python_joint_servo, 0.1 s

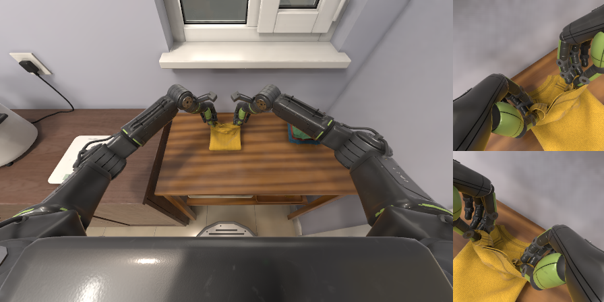R joints 61 26 -69 80 55 -59 48, 575 -46 72, -18 29 -94, 98 17 -13, 0, tips 16 42 122, 21 56 124, 4 58 124, -12 54 122, -28 56 109. L joints 53 24 -54 80 52 -65 37, 574 58 72, -19 -29 -94, -97 21 13, 2, tips 16 -40 123, 21 -57 125, 4 -57 125, -12 -53 122, -28 -55 109. Torso joints 421. Base. Head 0 57. Camera 94 0 596, 54 0 -84, 0 -100 0
right.servo_j([1.061, 0.457, -1.197, 1.404, 0.962, -1.035, 0.840])
right.gripper.move(0.000)
right.move_thumb(0.016, 0.042, 0.122)
right.move_index(0.021, 0.056, 0.124)
right.move_middle(0.004, 0.058, 0.124)
right.move_ring(-0.012, 0.054, 0.122)
right.move_little(-0.028, 0.056, 0.109)
left.servo_j([0.920, 0.420, -0.946, 1.399, 0.906, -1.141, 0.650])
left.gripper.move(0.002)
left.move_thumb(0.016, -0.040, 0.123)
left.move_index(0.021, -0.057, 0.125)
left.move_middle(0.004, -0.057, 0.125)
left.move_ring(-0.012, -0.053, 0.122)
left.move_little(-0.028, -0.055, 0.109)
torso.move(0.421)
base.move(0.000, 0.000, 0.000)
head.move(0.001, 1.002)

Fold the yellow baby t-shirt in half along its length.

right.servo_j([1.059, 0.428, -1.198, 1.331, 0.978, -1.015, 0.800])
right.move_thumb(0.016, 0.048, 0.119)
right.move_index(0.020, 0.052, 0.122)
right.move_middle(0.004, 0.056, 0.123)
left.servo_j([0.928, 0.391, -0.953, 1.324, 0.912, -1.121, 0.612])
left.gripper.move(0.000)
left.move_thumb(0.016, -0.043, 0.122)
left.move_index(0.021, -0.056, 0.124)
left.move_middle(0.004, -0.056, 0.124)
